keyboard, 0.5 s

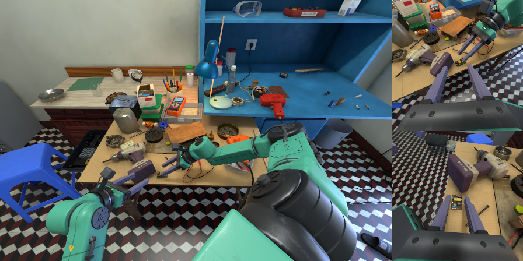R -144 605 388, -77 64 -2, -3 0 100, 34. L -208 514 290, 31 60 74, 92 0 -38, 50. Camera 654, 0 68 73, 100 0 0

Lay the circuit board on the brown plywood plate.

R> a11 f12 w1 q1
